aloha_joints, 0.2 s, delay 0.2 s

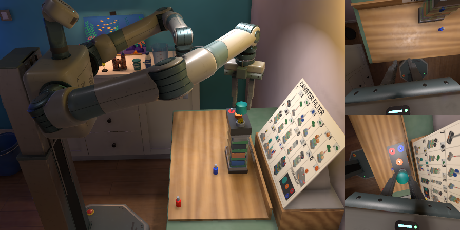R joints 110 16 -100 67 -71 94 -16, 711 -88 1125, 0 0 -100, 92 -40 0, 41. L joints 105 39 -92 120 103 -91 -98, 506 159 1049, 0 0 -100, 3 -100 0, 37. Torso joints 695. Base. Camera 513 -1119 1720, -5 85 -52, 100 2 -5
[1.826, 0.684, -1.604, 2.087, 1.801, -1.583, -1.708, 0.29, 1.927, 0.275, -1.741, 1.164, -1.231, 1.643, -0.288, 0.32, 0.695, 0.000, 0.000, 0.000]

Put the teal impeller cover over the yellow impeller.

[1.826, 0.685, -1.604, 2.088, 1.801, -1.583, -1.708, 0.29, 1.920, 0.278, -1.742, 1.174, -1.234, 1.634, -0.281, 0.31, 0.695, 0.000, 0.000, 0.000]
